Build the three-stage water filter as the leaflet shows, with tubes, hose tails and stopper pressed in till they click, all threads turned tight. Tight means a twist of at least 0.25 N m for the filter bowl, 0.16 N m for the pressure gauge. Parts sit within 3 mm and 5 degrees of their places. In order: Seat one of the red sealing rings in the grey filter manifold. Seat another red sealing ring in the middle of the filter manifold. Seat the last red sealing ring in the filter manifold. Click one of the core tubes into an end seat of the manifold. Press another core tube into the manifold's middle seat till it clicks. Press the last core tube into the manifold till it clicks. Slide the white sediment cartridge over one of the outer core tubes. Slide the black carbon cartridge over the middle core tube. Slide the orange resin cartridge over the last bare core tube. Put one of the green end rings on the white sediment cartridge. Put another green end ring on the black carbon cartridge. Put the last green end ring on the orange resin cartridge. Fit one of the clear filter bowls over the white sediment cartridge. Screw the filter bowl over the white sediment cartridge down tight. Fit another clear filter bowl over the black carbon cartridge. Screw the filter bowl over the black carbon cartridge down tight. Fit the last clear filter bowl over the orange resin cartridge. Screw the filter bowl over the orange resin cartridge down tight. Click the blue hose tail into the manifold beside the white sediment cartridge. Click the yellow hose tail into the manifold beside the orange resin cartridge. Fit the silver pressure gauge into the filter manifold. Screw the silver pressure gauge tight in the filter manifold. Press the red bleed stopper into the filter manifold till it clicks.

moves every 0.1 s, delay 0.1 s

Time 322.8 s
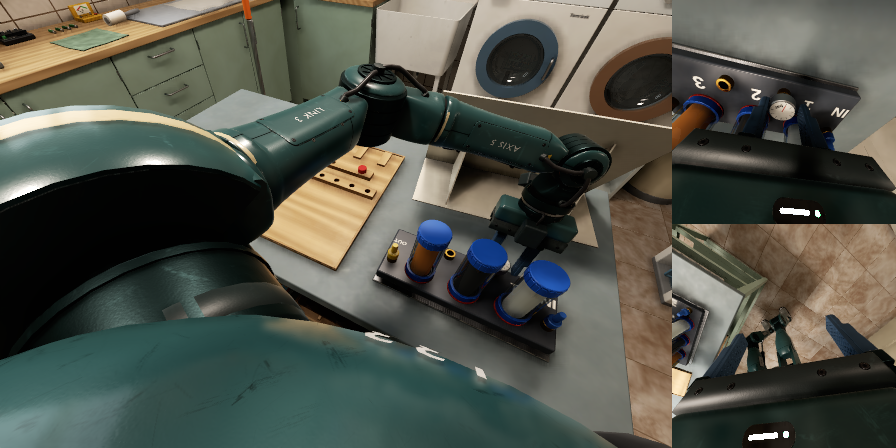C550 R614562213500600500530500405110e590498143 L581617321489598482587501450040e514549340 E550549

L494500507
L489500500
L489499493
L488500489
L488500490
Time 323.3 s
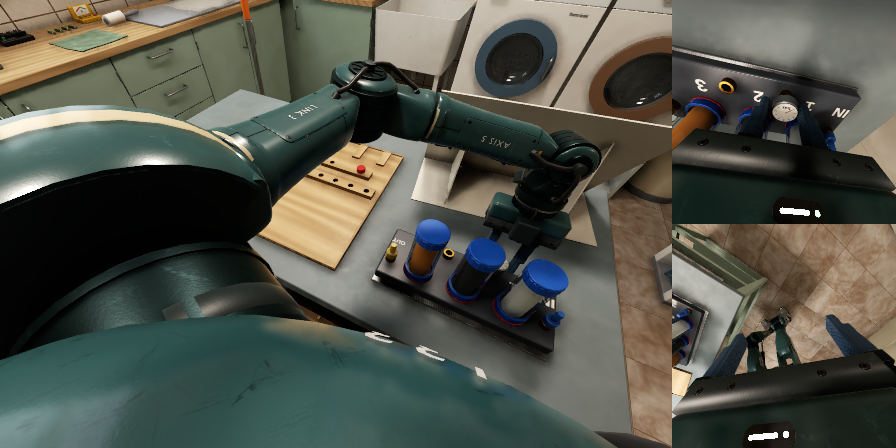C550 R614562213500600500530500405110e589498143 L578617320491598482587499450040e510548342 E550549

L491500494e498497502
Le500497501
hold
hold
L502501499
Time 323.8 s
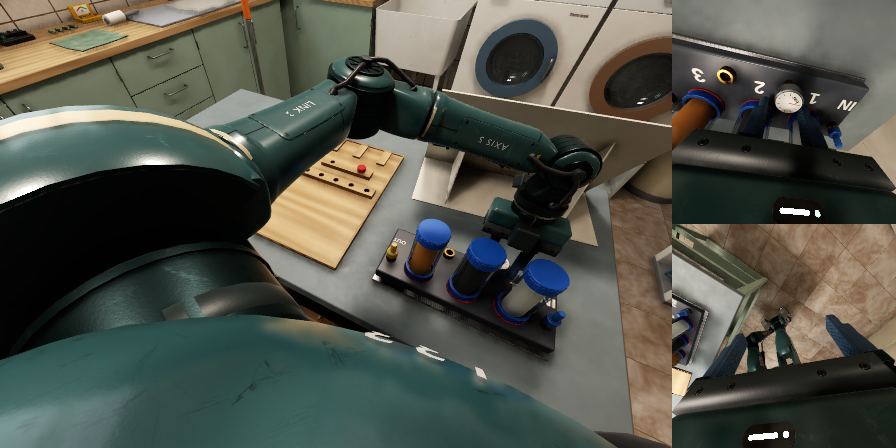C549 R614562213500600500530500405110e589498143 L577617317491598482587499450040e509547343 E550549

L508502497
L511502501
L511501507
L512500511
L510500512
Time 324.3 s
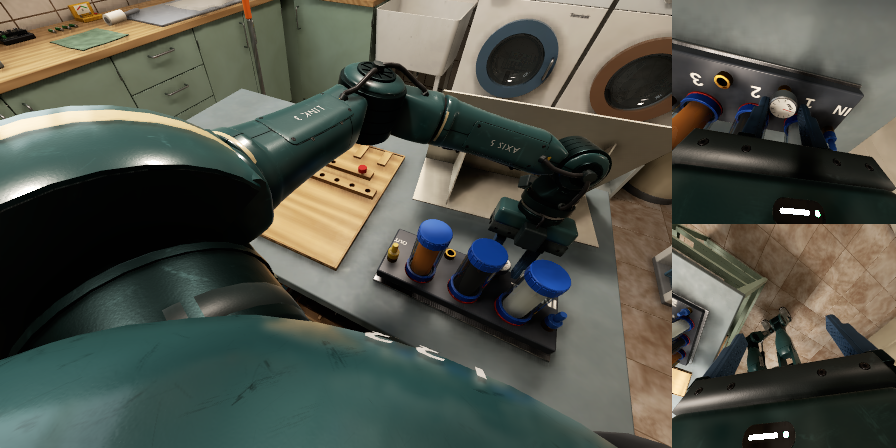C550 R614562213501600500530500405110e590498143 L581617320489598482587501450040e514548340 E550549

L502499510
L494499507
L489499501
L488500494
L487501490
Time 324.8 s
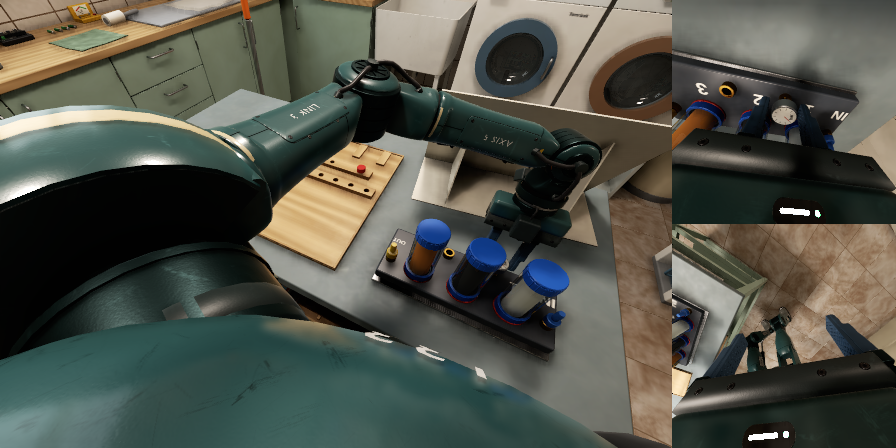C550 R614562213500600500530500405110e589498143 L579617321491598482587499450041e510548342 E550549

L489501489
L497501490
L505501492
L510501499
L511500507
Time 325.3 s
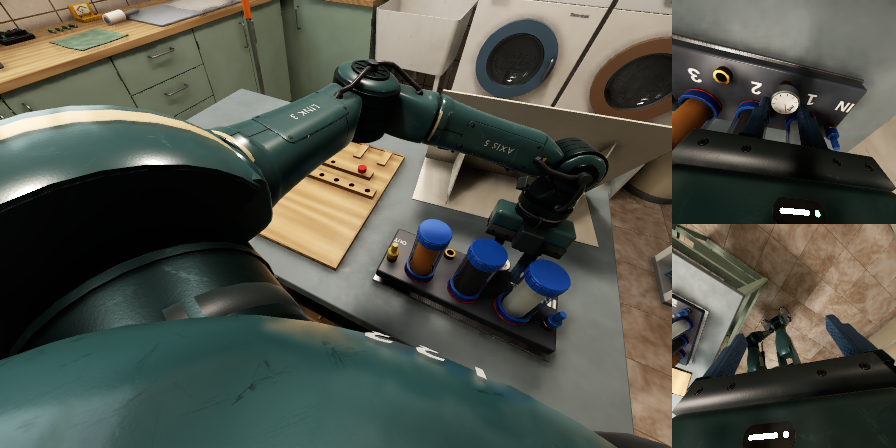C550 R614562213500600500530500405110e590498143 L579617317489598482587500450040e512548341 E550549

L512500510
L510499511
L503499510
L494499508
L489499501
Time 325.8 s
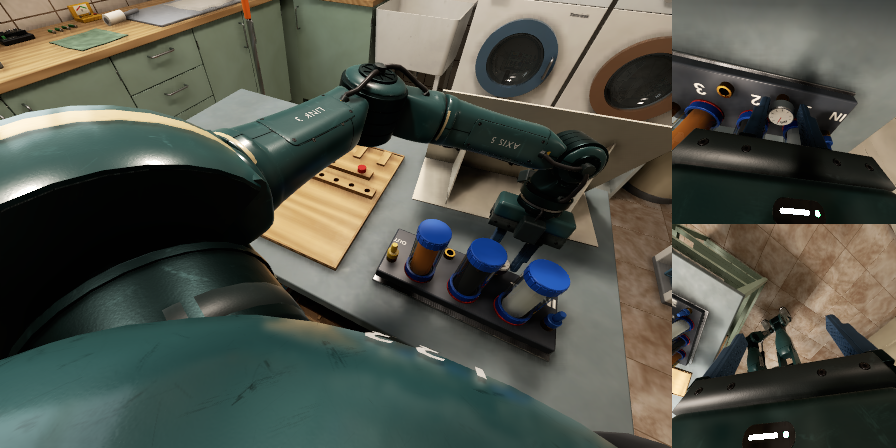C550 R614562213500600500530500405110e589498143 L581617322489598482587500450039e513548340 E550549

L488500494
L487500490
L489500489
L497500490
L506500493
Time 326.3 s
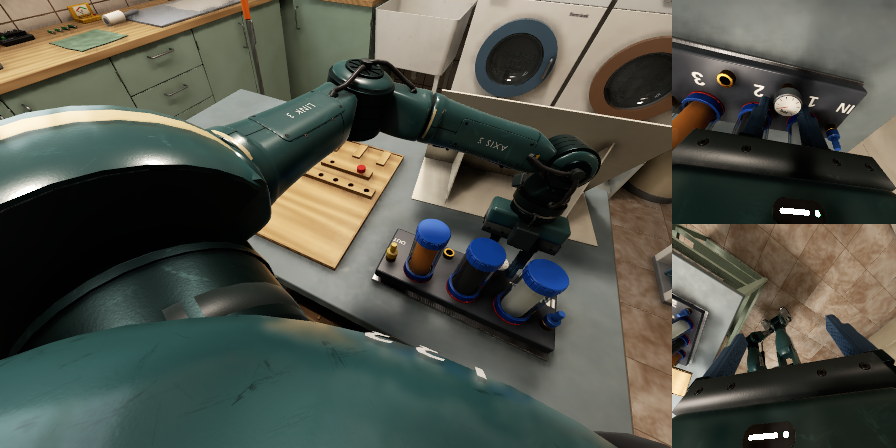C550 R614562213500600500530500405110e589498143 L577617318491598482587499450039e510548342 E550549

L511500499
L511500507
L512500510
L510500511
L503499510
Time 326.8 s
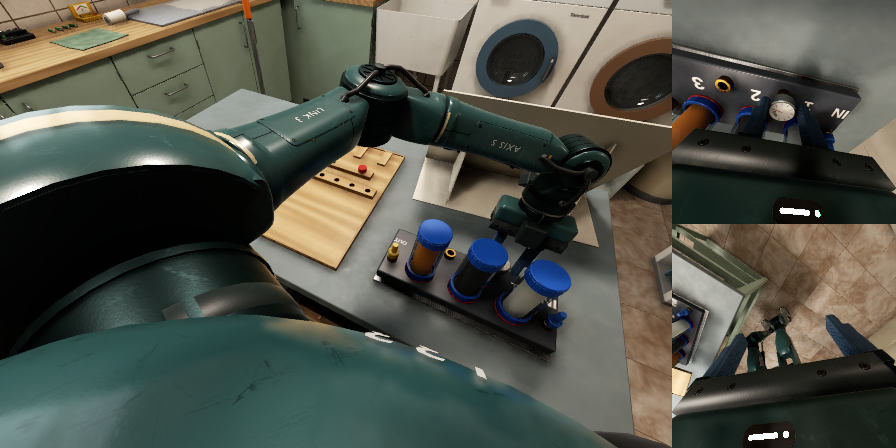C550 R614562213501600500530500405110e590498143 L581617321489598482587501450040e514548340 E550549

L493499507
L489500501
L489500494
L487500490e493495505
L488500489
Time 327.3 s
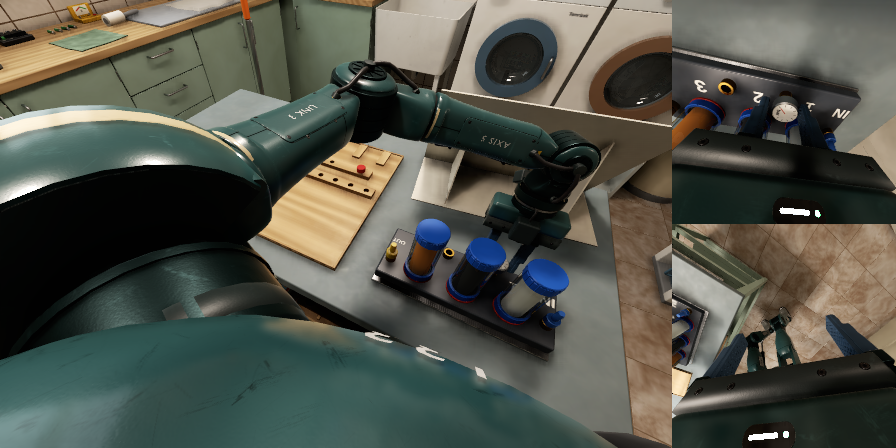C550 R614562213500600500530500405110e589498143 L578617320491598482587499450041e510547342 E550549

L497501490
L505501492
L510501499
L511500507
L512500511
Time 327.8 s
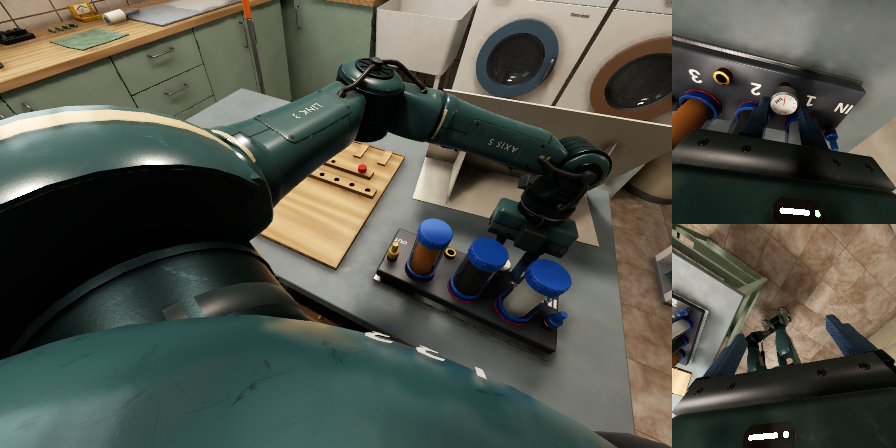C550 R614561213501600500530500405110e590498143 L580617318489598482587501450040e513547340 E550549

L510500512
L502499510
L494499507
L489500501
L488500494
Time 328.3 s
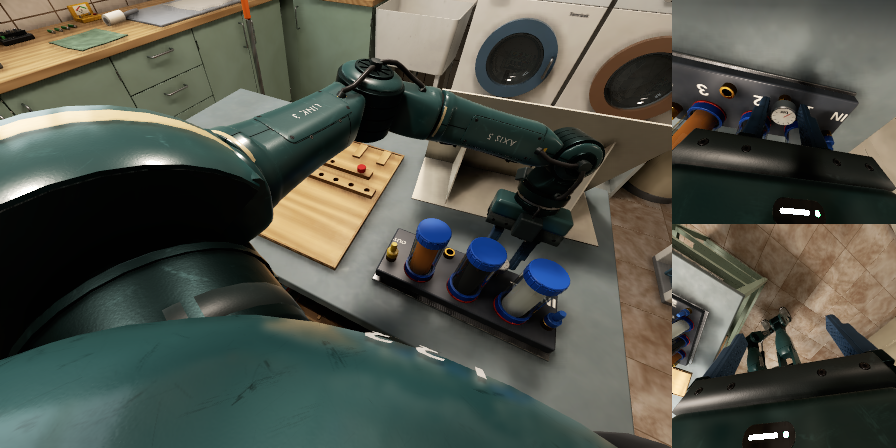C550 R614561213500600500530500405110e589498143 L580617322491598482587499450040e511547341 E550549

L487501490
L489501489
L497501490
L505501492
L510501499
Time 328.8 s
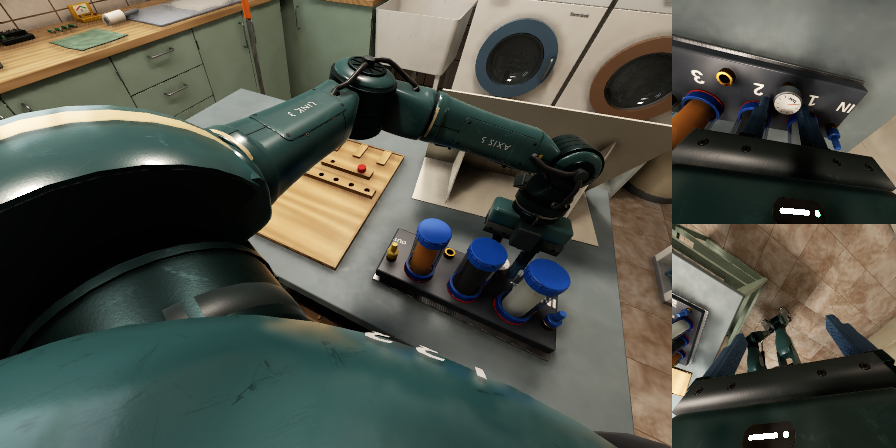C550 R614561213500600500530500405110e590498143 L579617317490598482587500450039e512547341 E550549

L511500507
L512500510
L510500511
L503499510
L494499508
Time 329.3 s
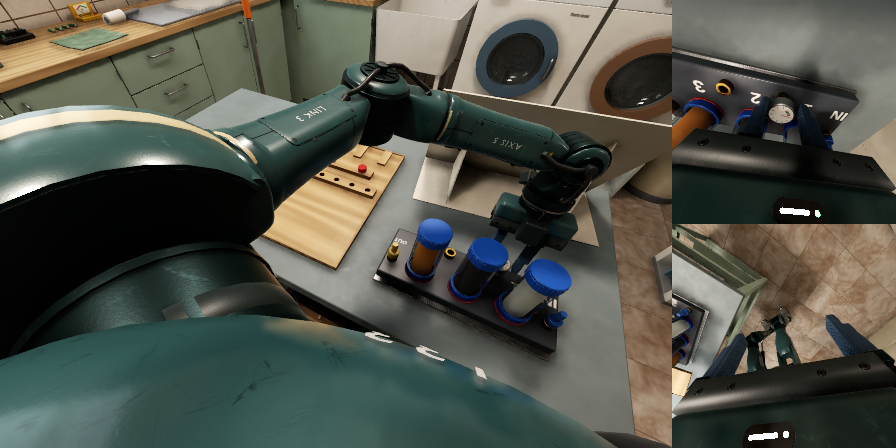C550 R614561213500600500530500405110e589498143 L581617322489598482587501450039e514548340 E550549

L489499501
L489500494
L488500490
L488500490
L490501494
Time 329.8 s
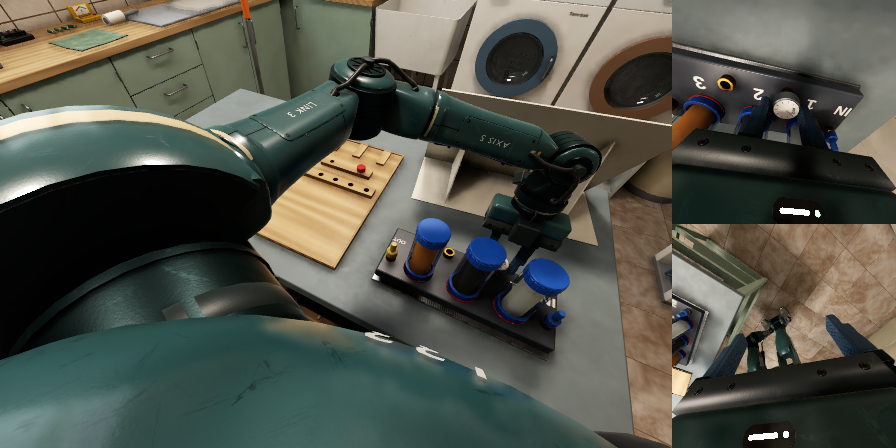C550 R614561213500600500530500405110e589498143 L578617319491598482587499450040e510547342 E550549

L492501499
hold
hold
hold
L502501507
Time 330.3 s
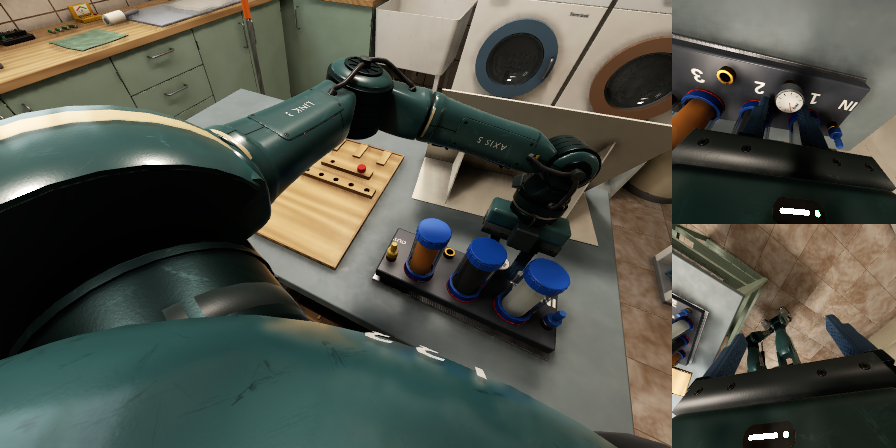C549 R614561213500600500530500405110e589498143 L577617317491598482586498450040e509547343 E550549

L508502510501497501500
L507502509501483501500
L503501503501470501488
L501500500500476500500
hold
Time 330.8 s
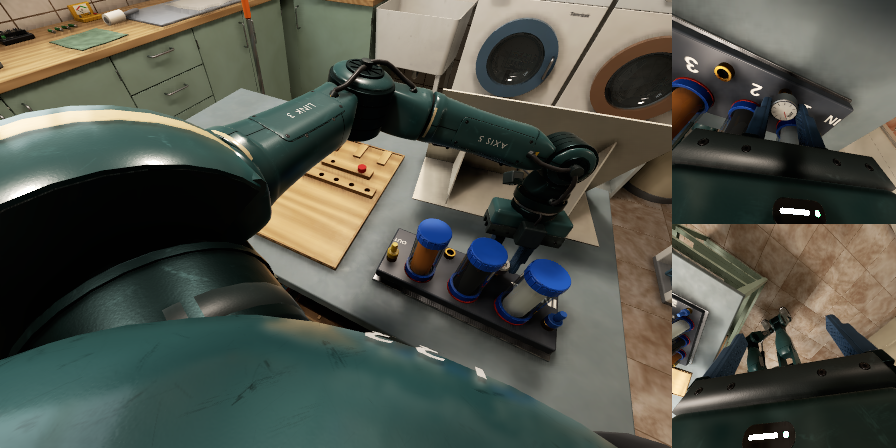C550 R614561213500600500530500405110e589498143 L579617320495598480597500477034e509548343 E550549

hold
L499499500500501500500
L499499500500508500504
L499499500500517500500
L499499500500521500500
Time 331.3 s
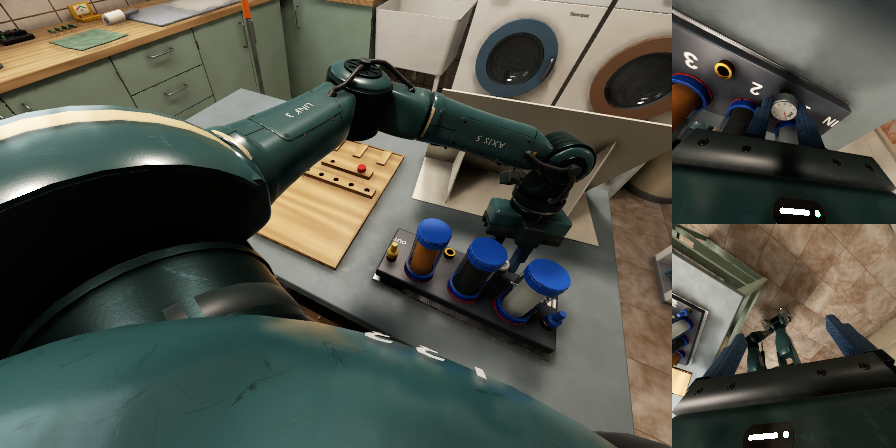C550 R614561213500600500530500405110e589498143 L579617320494598480596500471034e509548343 E550549

L499499500500521500500
L499499500500521500500
L500499500500521500500
L500499500500521500500e509496495
L500499500500519500500
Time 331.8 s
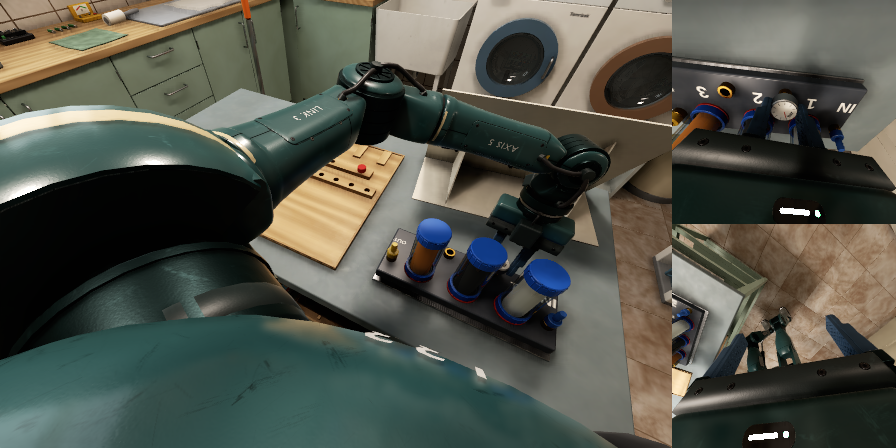C550 R614561213500600500530500405110e589498143 L579617320488598484578500438034e513548340 E550549

L500499500500512500500
L500499500500505500500
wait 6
L501498500
hold
hold
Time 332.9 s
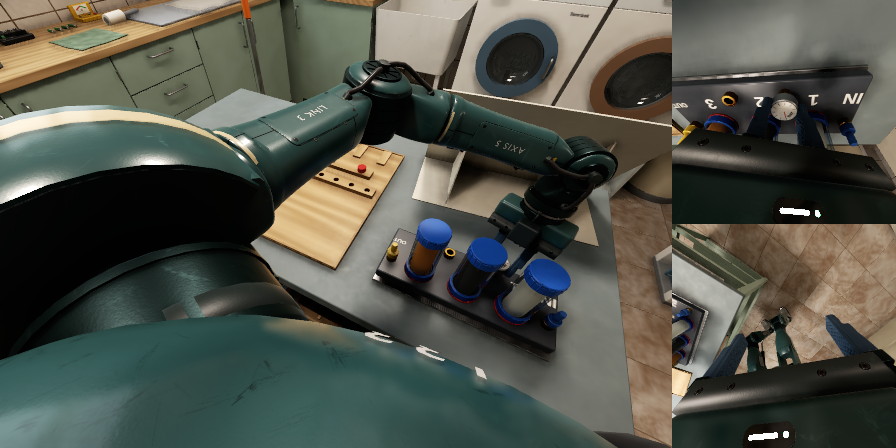C550 R614561213500600500530500405110e589498143 L579617320485598486568500427034e514547339 E550549

L501498500500500500510
L501498500500500500505
L500499500
hold
L499501500500491500500
L500501500500475500500
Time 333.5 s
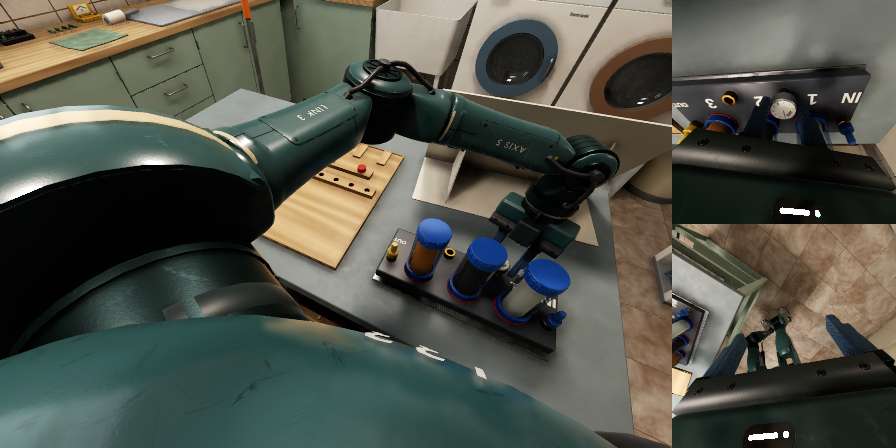C550 R614561213500600500530500405110e589498143 L579617320486598486569500427039e514547340 E550549

L500500499500463500500
L500500499500459500500
L500500500500468500488
L500500501500483500500
L501500500
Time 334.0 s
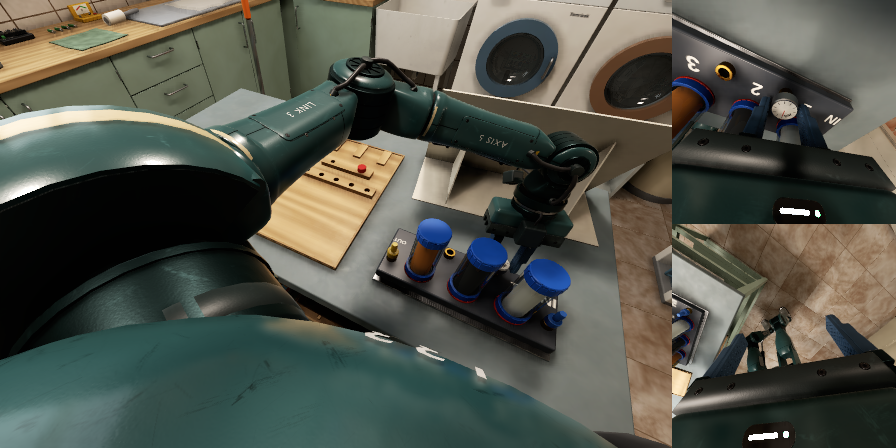C550 R614561213500600500530500405110e589498143 L580617320496598480597500477035e509547343 E550549

hold
L500500500500505500500
L500500500500512500500
L500500500500516500500
L500500500500518500500
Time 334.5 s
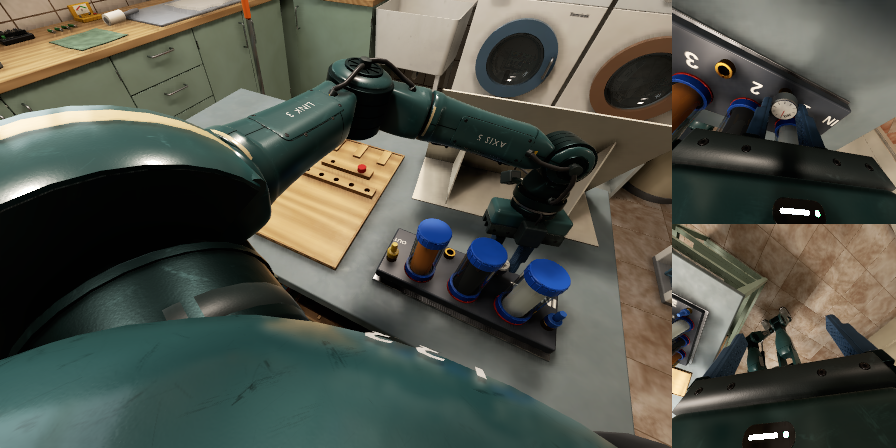C550 R614561213500600500530500405110e589498143 L579617320494598481595500468034e510548342 E550549

L500500500500519500500
L500500500500519500500
L500500500500514500500
L500500500500507500500
hold
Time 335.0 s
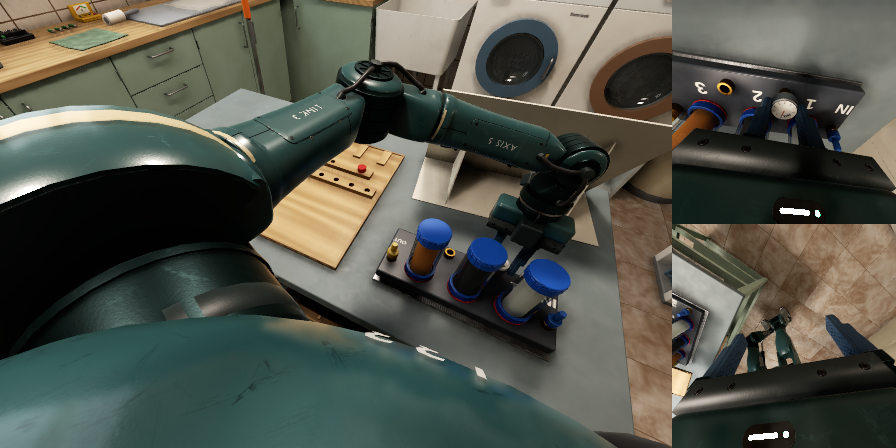C550 R614561213500600500530500405110e589498143 L579617320489598483582500442034e513548341 E550549

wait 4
L501501500
hold
hold
hold
L501501500500500500510
L501501500500500500505
hold
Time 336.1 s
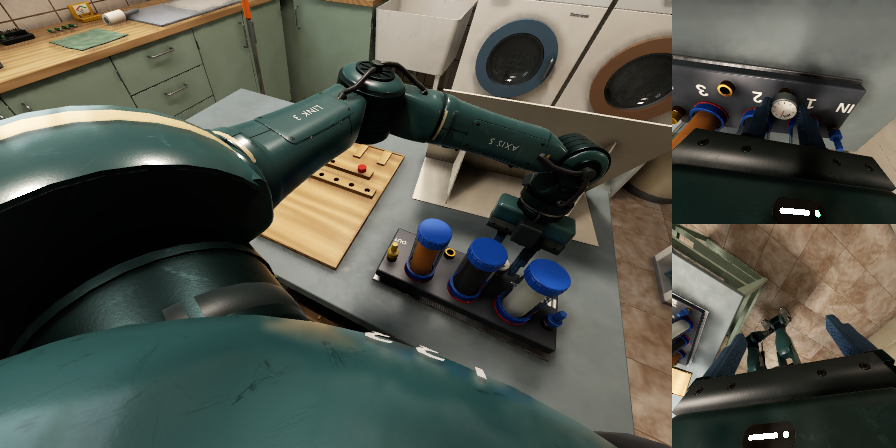C550 R614561213500600500530500405110e589498143 L580617320489598483581500442040e513548340 E550549

L499500500
L499500500500497500500
L500500500500492500500
L500500500500482500500
L500500500500470500500
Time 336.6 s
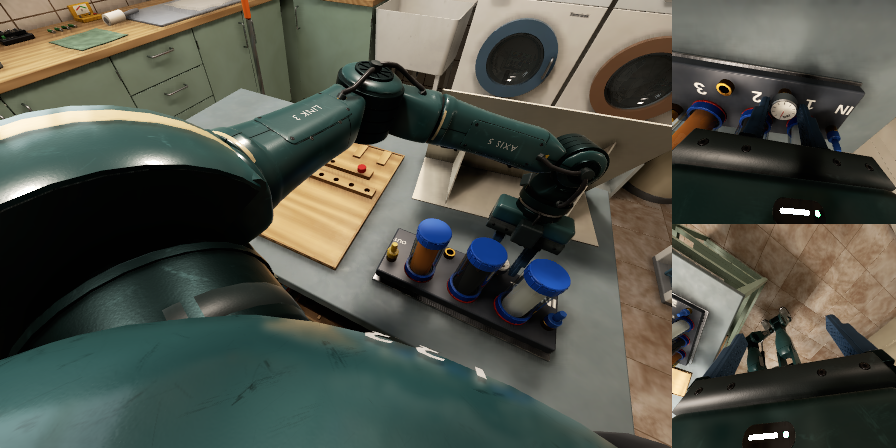C550 R614561213500600500530500405110e589498143 L579617320490598483586500449039e511548341 E550549

L500500500500471500488
L500500500500484500500e496496503
L500500500
hold
L500500500500504500500
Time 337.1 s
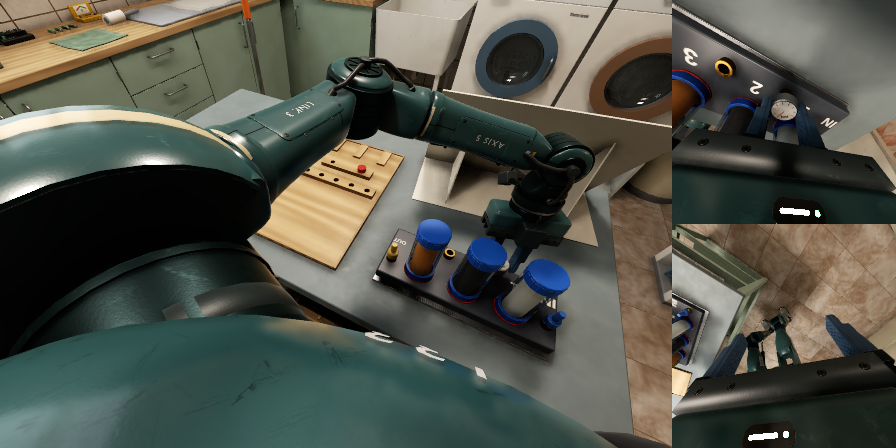C550 R614562213500600500530500405110e589498143 L579618320496598480597500478034e509547343 E550549

L500500500500512500500
L500500500500519500500
L500500500500521500500
L500500500500522500500
L500500500500522500500
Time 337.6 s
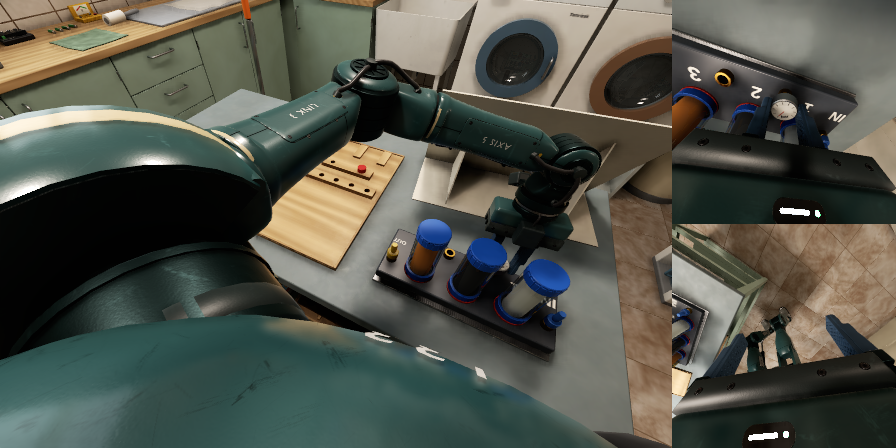C550 R614562213500600500530500405110e589498143 L579618320491598482590500457034e511548341 E550549

L500500500500521500500
L500500500500521500500
L500500500500518500500
hold
L501500500500504500500
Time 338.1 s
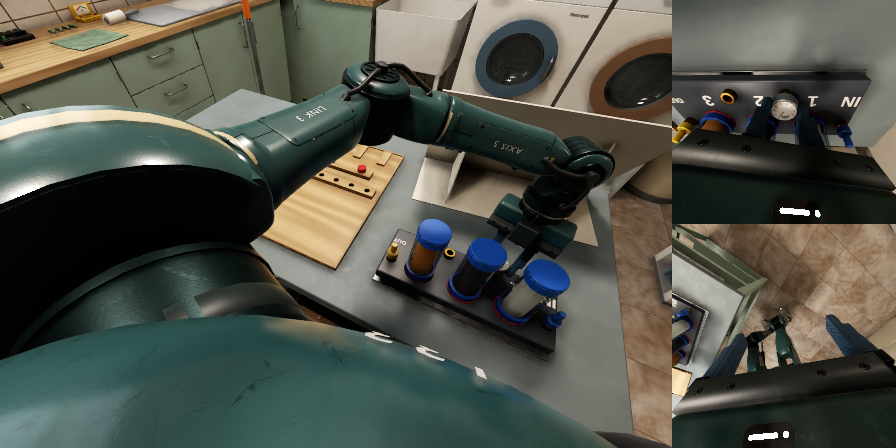C550 R614562213500600500530500405110e589498143 L579618320486598486569500428035e514548339 E550549

hold
hold
L501500500500501500514
hold
L500500500
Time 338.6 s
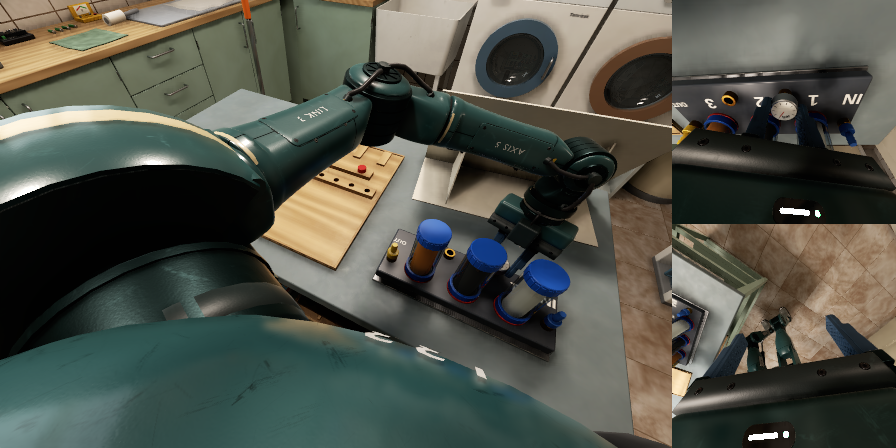C550 R614562213500600500530500405110e590498143 L579618320485598486568500427039e515548339 E550549

hold
hold
hold
hold
L500492500
L499482501
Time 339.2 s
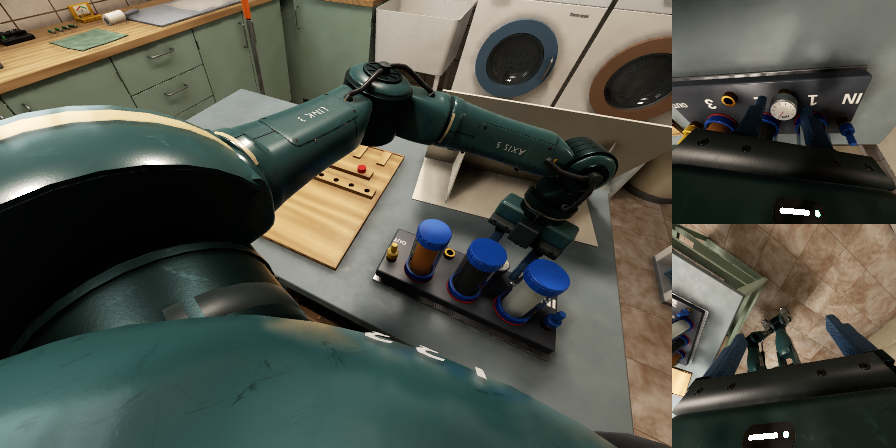C550 R614562213500600500530500405110e589498143 L579617320485598486568500427049e515548339 E550549

L495473505500498499500
L488470511501496499500
L477476522501492499500
L468487532502489499500
L462499537502488499500
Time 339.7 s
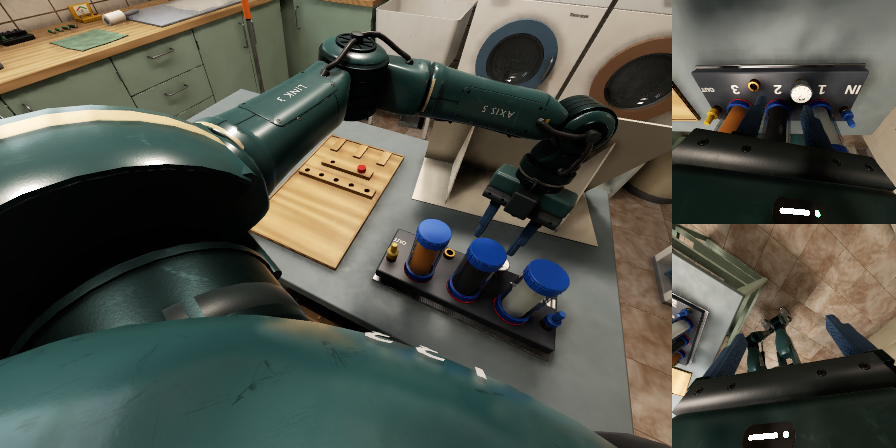C549 R614562213500600500530500405110e589498143 L571605329488598487575500434049e503541347 E550549

L462504538502487498500
L464506539502487498500e457498514
L465506540503487499497e460497510
L467506541503487499497
L467507542503487499500
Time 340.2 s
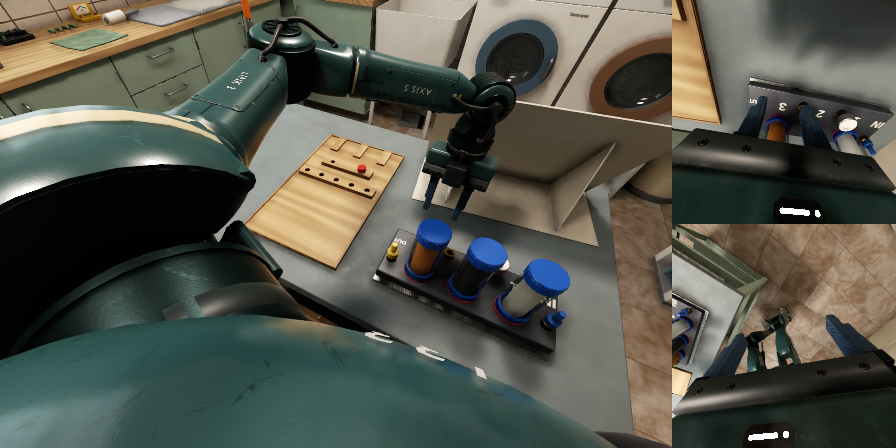C550 R614562213500600500530500405110e589498143 L552607349494599489589500454046e480540353 E550549

L469506544503487499500
L470506545503487499500
L471506545503488499500
L472506546503487499500
L474505547503487500500
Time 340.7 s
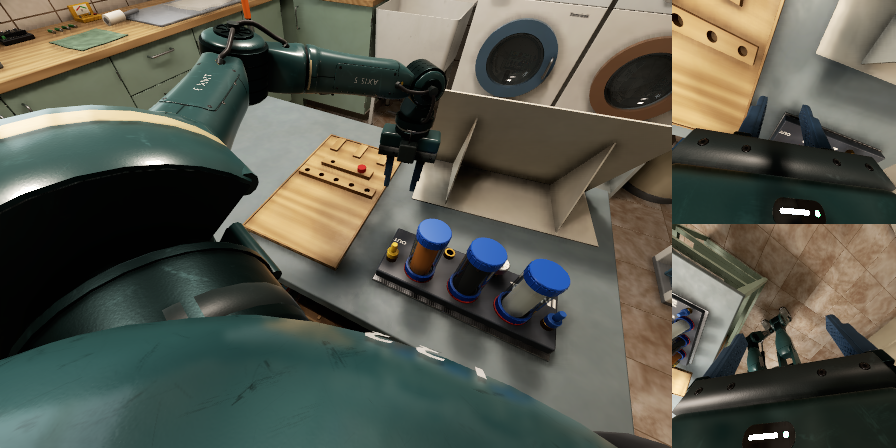C550 R614561213500600500530500405110e589498143 L536610373499600493597500476046e466542354 E550549

L475506548503487500500
L477507548503488500500e499500500
L478508548504488500500
L481511543504489500500
L485515533502491500500
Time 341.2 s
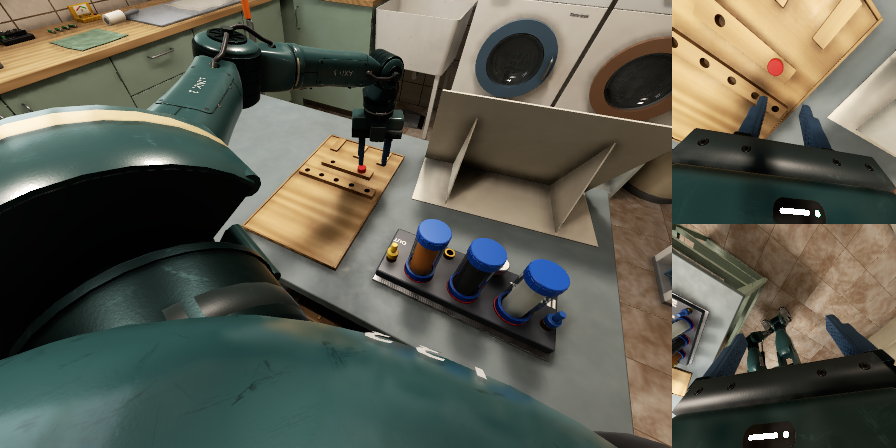C550 R614562213500600500530500405110e589498143 L524615398500600499600500498046e466543354 E550549

L492516520502495500500
L496514510501497500500
L499509503
hold
hold
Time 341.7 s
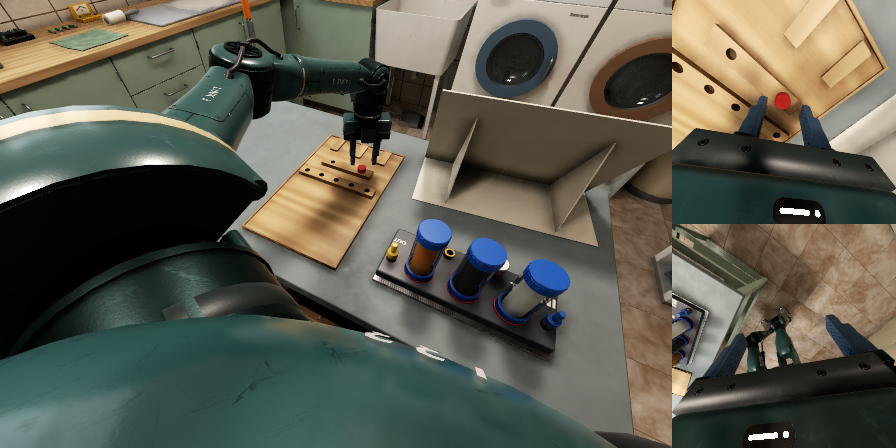C550 R614562213500600500530500405110e589498143 L522620404500600500600500503046e469546354 E550549

hold
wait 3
L499507500
L498514499
L498516499
L499513500
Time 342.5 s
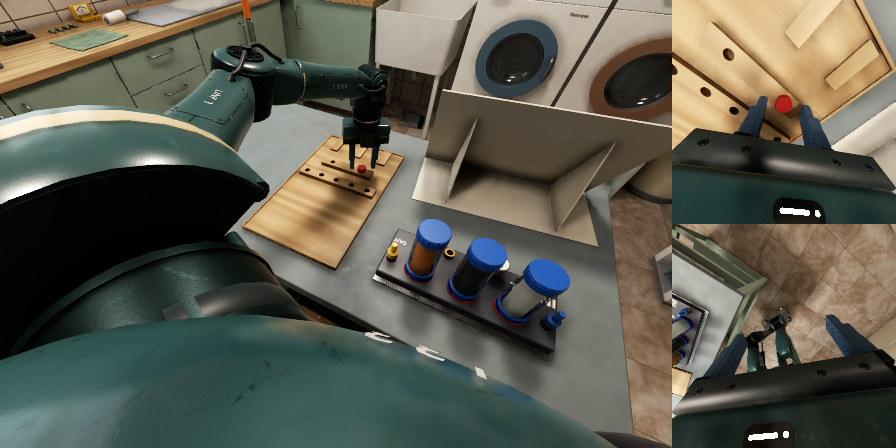C550 R614562213500600500530500405110e589498143 L522625403500600500600500503046e469548354 E550549

L500507500
hold
hold
L500500500500500500464
hold
hold
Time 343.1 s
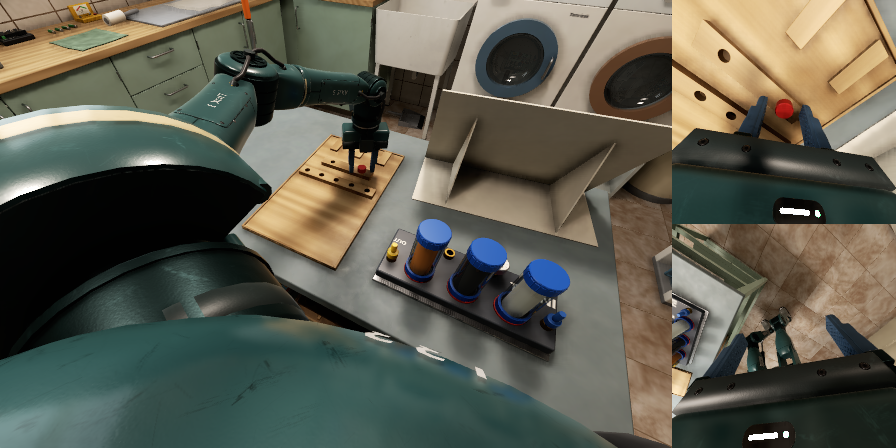C550 R614562213500600500530500405110e589498143 L522626403500600500600500503045e470549353 E550549

hold
hold
hold
hold
hold
L501493500
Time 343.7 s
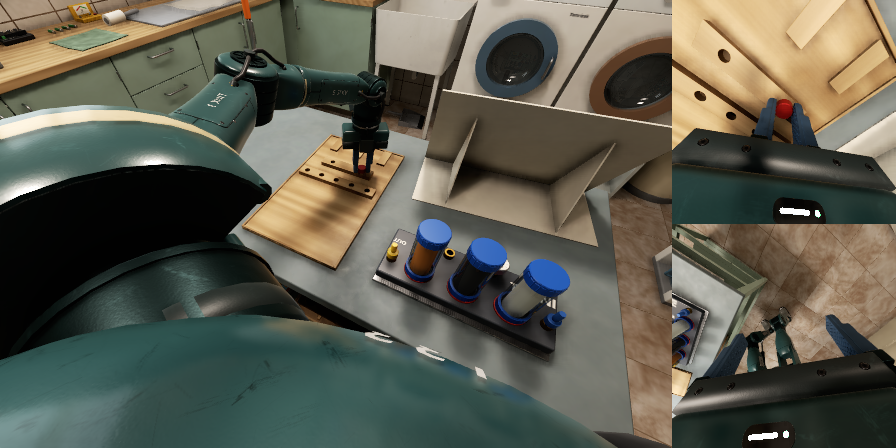C550 R614562213500600500530500405110e589498143 L521627403500600500600500503023e470549353 E550549

L501486499
L504481493501502500500
L508481483500504500500
L516484470500507500500
L523488459500509500500
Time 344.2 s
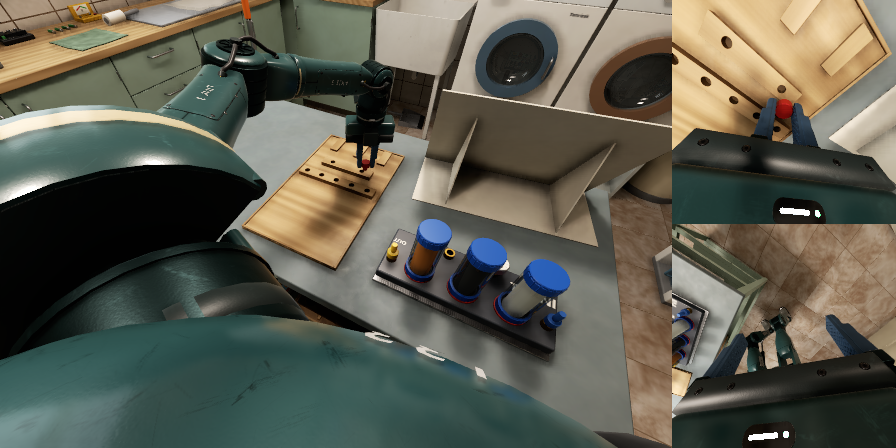C550 R614562213500600500530500405110e590498143 L525618397500600500600500498023e466545354 E550549

L527492453499510500500
L527493452499510500500e502493500
L527494451499510500500e508492501
L527494451500510500500e512494501
L527494452500510500500e514498500
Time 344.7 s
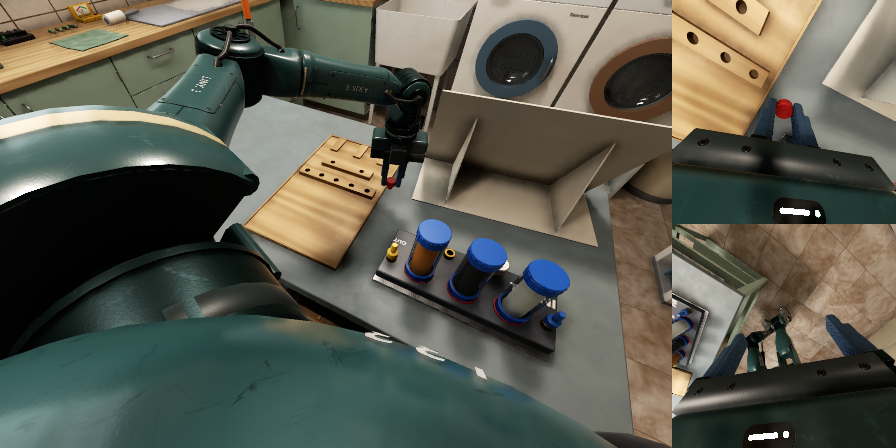C550 R614561213500600500530500405110e589498143 L539614371500600500598500480023e468541354 E550549

L526493453500510500500
L526494452499511500500
L527495452499511500500
L527494452499510500500
L526495453500510500500
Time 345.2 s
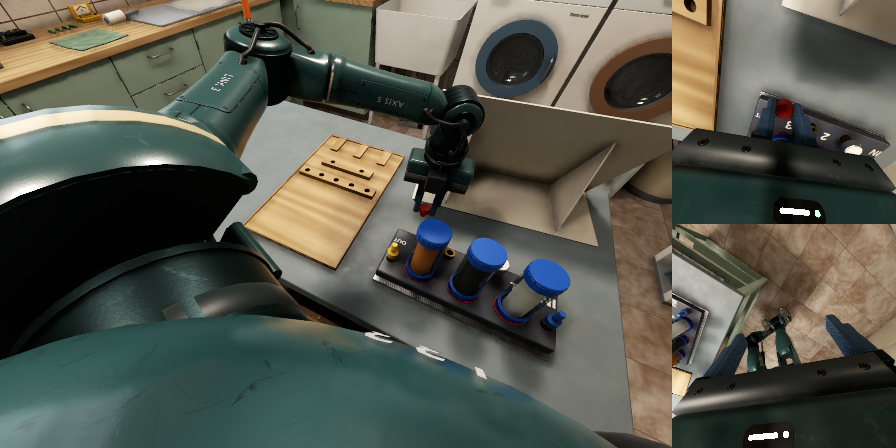C550 R614562213500600500530500405110e589498143 L551611348500600500593500463023e476541354 E550549

L524499457500509500500
L520504463500508500500
L512510478e517501496
L505513491499502499500
L501509499
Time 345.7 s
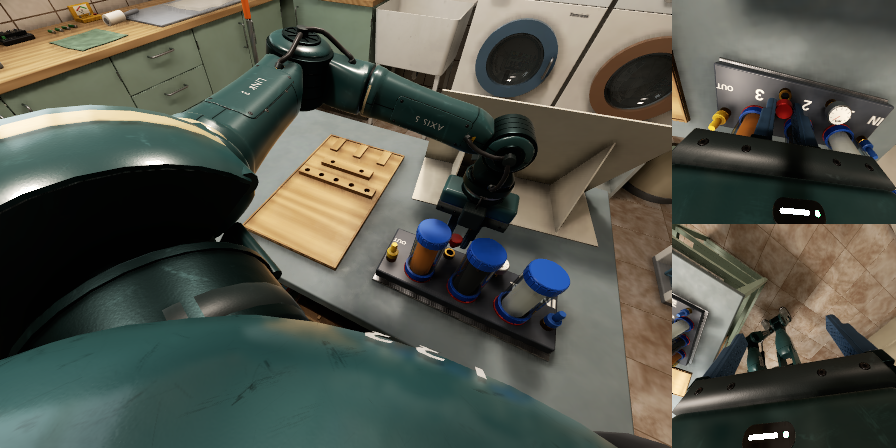C550 R614562213500600500530500405110e589498143 L561614331500600500587500451023e490542351 E550549

L500503500500500500500
hold
L500500500
hold
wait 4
L500504500
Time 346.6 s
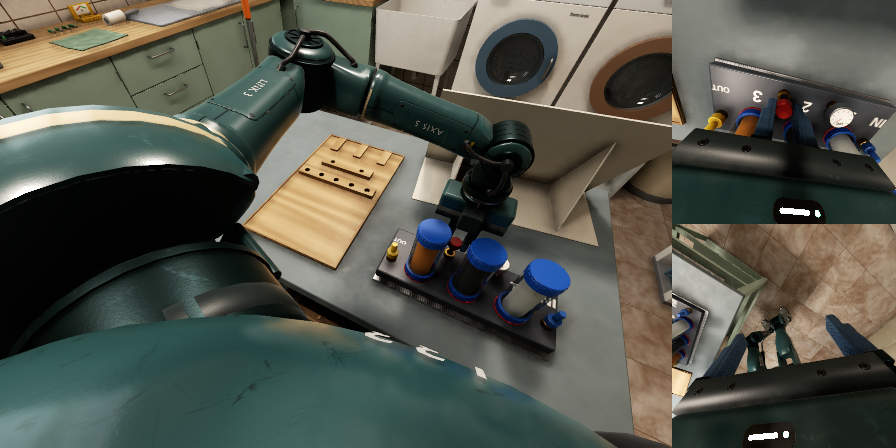C550 R614561213500600500530500405110e589498143 L561615330500600500587500451023e490542351 E550549

L500508501
L500509501
L501507500
L501506500
L500505500
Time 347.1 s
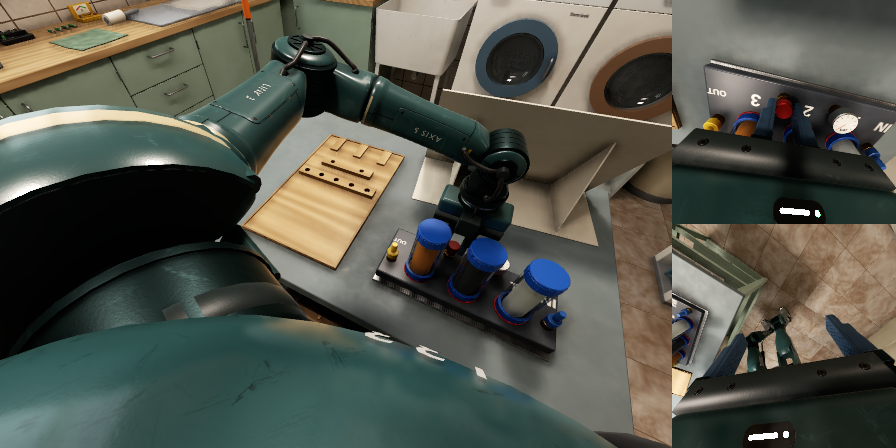C550 R614561213500600500530500405110e589498143 L561618331500600500587500451023e491544351 E550549

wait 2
L500500500
hold
L500501500
L500504500
L500507500
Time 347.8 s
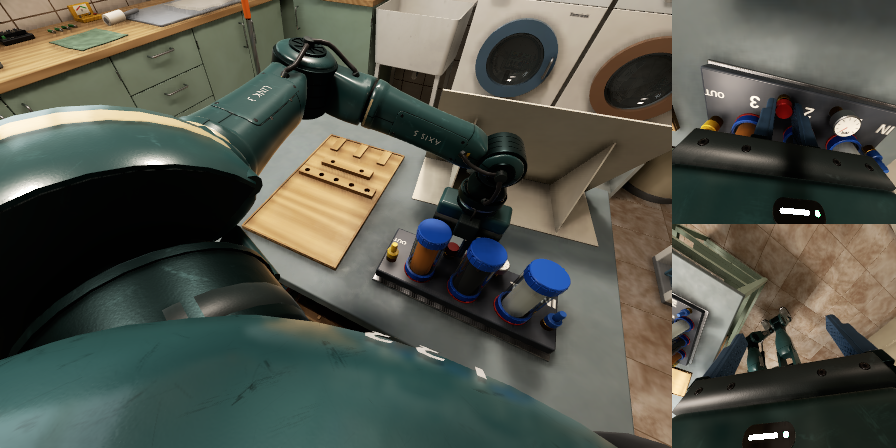C550 R614561213500600500530500405110e589498143 L561620331500600500587500452023e491545351 E550549

L500508500
L500510500
L500513500
L500515500
L500516500
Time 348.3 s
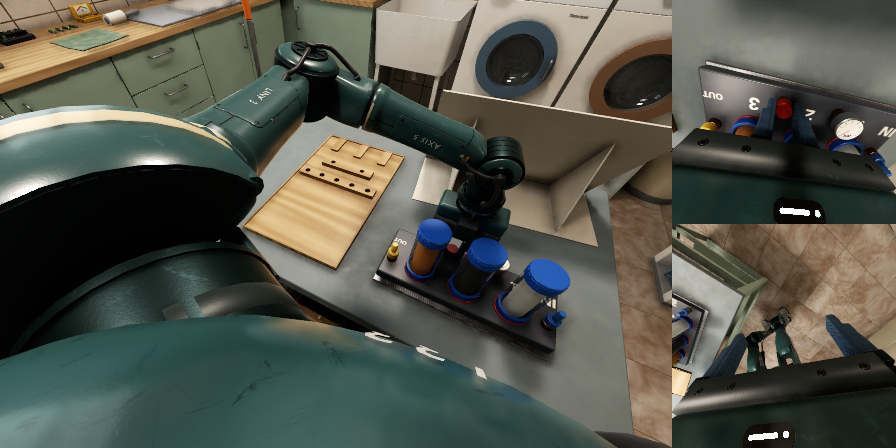C549 R614561213501600500530500405110e590498143 L562621331500600500587500451023e492545351 E550549

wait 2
L500512500
L500507500
L500503500
L500500499
L500499499
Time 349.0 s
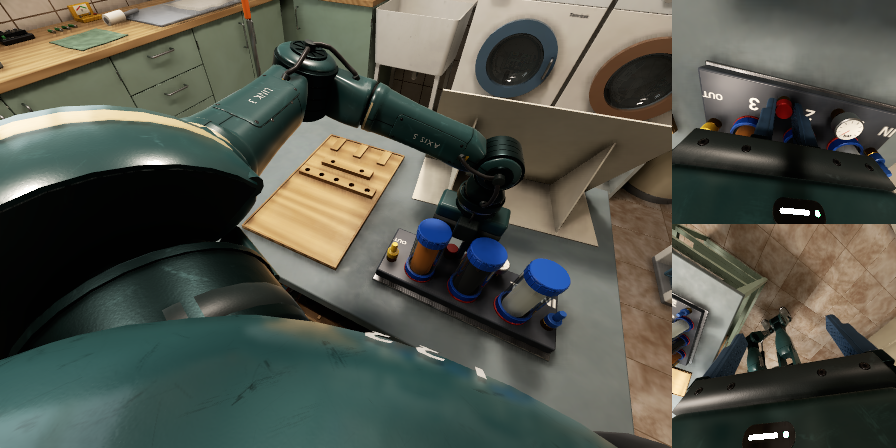C550 R614561213500600500530500405110e589498143 L561620331500600500587500452023e491545351 E550549

hold
hold
L500499499500500500516
hold
L500499500
hold
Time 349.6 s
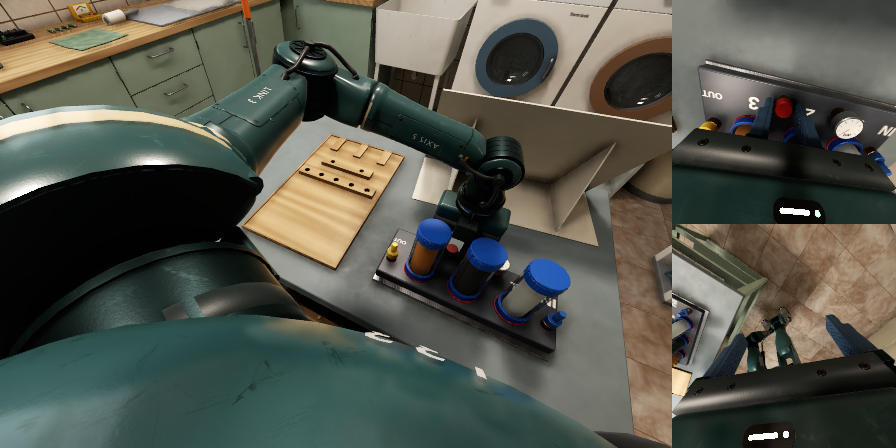C550 R614561213500600500530500405110e589498143 L561620330500600500587500451038e491545351 E550549

hold
hold
L500491500
L500480500
L499466500
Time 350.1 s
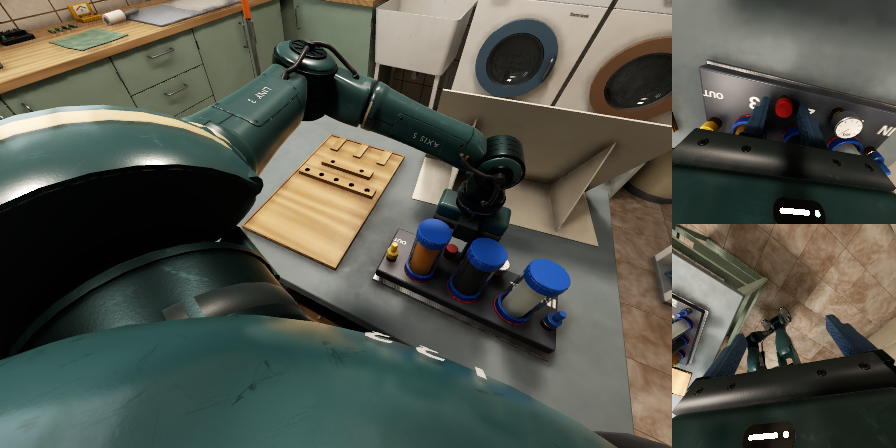C550 R614561213500600500530500405110e589498143 L561619330500600500587500451039e491545351 E550549

L497456501
L495448501
L491445502
L486445502e485473501
L480448504499500501500
